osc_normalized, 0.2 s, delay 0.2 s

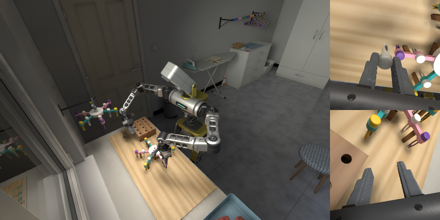R 412 -295 132, 6 73 -68, 69 46 56, 40. L 438 151 199, 0 1 -100, -20 -98 -1, 22. Base. Camera 855 687 1113, -52 -62 -59, -74 67 -6

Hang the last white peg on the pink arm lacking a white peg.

[0.070, -0.300, -0.082, -0.021, 0.371, -0.304, 0.28, -0.179, -0.286, -0.006, 0.007, -0.005, -0.280, 0.74, 0.000, 0.000, 0.000]
